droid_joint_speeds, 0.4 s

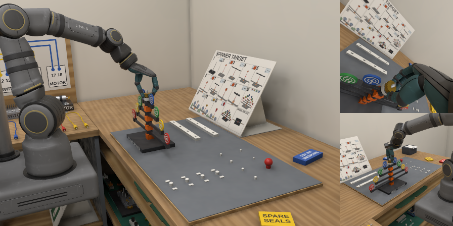R joints 25 -20 46 125 -17 42 53, 408 101 187, 1 -1 -100, 93 -36 2, 14, tips 12 24 104, 19 54 106, 5 47 103. Torso joints 492. Base. Camera -5 -1044 487, 38 88 -29, 91 -41 -4

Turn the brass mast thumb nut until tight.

[0.00, 0.00, 0.00, 0.00, 0.00, 0.00, 0.00, 0.77, -0.026, -0.057, 0.019, 0.000, 0.042, 0.011, 0.000, 0.013, 0.004, 0.000, 0.000, 0.000, 0.000]
